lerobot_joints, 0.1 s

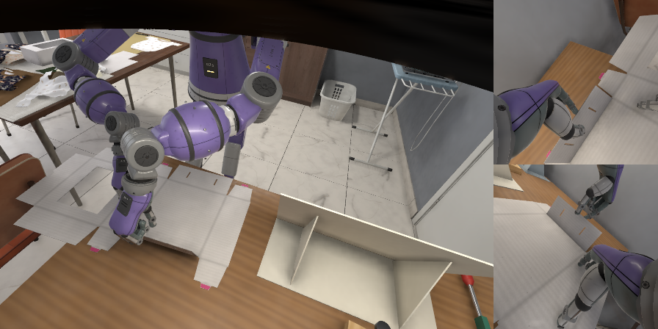R joints 60 43 -79 104 22 -50 59, 452 -91 11, -2 7 -100, 95 31 1, 72, tips 15 -13 122, 15 104 124, 6 43 75, -10 40 66. L joints 83 9 -74 56 51 -68 22, 590 23 86, -23 20 -95, -88 37 29, 14, tips 15 -26 125, 16 -67 125, 6 -44 74, -10 -40 66. Torso joints 493. Base. Camera 874 281 607, -75 -10 -66, -21 97 10
{"right_j1.pos": 60.1, "right_j2.pos": 43.2, "right_j3.pos": -79.0, "right_j4.pos": 104.0, "right_j5.pos": 21.6, "right_j6.pos": -49.9, "right_j7.pos": 59.2, "right_grip.pos": 75, "right_thumb_x.pos": 14.9, "right_thumb_y.pos": -13.5, "right_thumb_z.pos": 122.4, "right_index_x.pos": 15.2, "right_index_y.pos": 104.3, "right_index_z.pos": 123.7, "right_middle_x.pos": 5.8, "right_middle_y.pos": 43.5, "right_middle_z.pos": 74.7, "right_ring_x.pos": -10.2, "right_ring_y.pos": 39.9, "right_ring_z.pos": 66.4, "left_j1.pos": 82.7, "left_j2.pos": 9.4, "left_j3.pos": -74.3, "left_j4.pos": 55.9, "left_j5.pos": 51.4, "left_j6.pos": -68.4, "left_j7.pos": 21.5, "left_grip.pos": 15, "left_thumb_x.pos": 14.9, "left_thumb_y.pos": -26.4, "left_thumb_z.pos": 124.7, "left_index_x.pos": 15.5, "left_index_y.pos": -67.2, "left_index_z.pos": 125.2, "left_middle_x.pos": 6.1, "left_middle_y.pos": -43.6, "left_middle_z.pos": 74.1, "left_ring_x.pos": -9.8, "left_ring_y.pos": -40.4, "left_ring_z.pos": 66.0, "t1.pos": 492.6, "forward.pos": 0.0, "left.pos": 0.0, "turn_left.pos": 0.0}

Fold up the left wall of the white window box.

{"right_j1.pos": 58.7, "right_j2.pos": 42.7, "right_j3.pos": -79.3, "right_j4.pos": 102.6, "right_j5.pos": 19.8, "right_j6.pos": -49.0, "right_j7.pos": 60.2, "right_grip.pos": 59, "right_thumb_x.pos": 20.9, "right_thumb_y.pos": 1.5, "right_thumb_z.pos": 126.4, "right_index_x.pos": 16.1, "right_index_y.pos": 91.7, "right_index_z.pos": 126.7, "right_middle_x.pos": 5.8, "right_middle_y.pos": 43.5, "right_middle_z.pos": 74.6, "right_ring_x.pos": -10.2, "right_ring_y.pos": 39.9, "right_ring_z.pos": 66.3, "left_j1.pos": 82.6, "left_j2.pos": 13.1, "left_j3.pos": -75.6, "left_j4.pos": 65.1, "left_j5.pos": 52.1, "left_j6.pos": -72.7, "left_j7.pos": 26.4, "left_grip.pos": 14, "left_thumb_x.pos": 14.8, "left_thumb_y.pos": -26.4, "left_thumb_z.pos": 124.7, "left_index_x.pos": 14.5, "left_index_y.pos": -67.2, "left_index_z.pos": 125.2, "left_middle_x.pos": 6.0, "left_middle_y.pos": -43.6, "left_middle_z.pos": 74.1, "left_ring_x.pos": -9.8, "left_ring_y.pos": -40.4, "left_ring_z.pos": 66.1, "t1.pos": 492.3, "forward.pos": 0.2, "left.pos": 0.0, "turn_left.pos": 0.0}
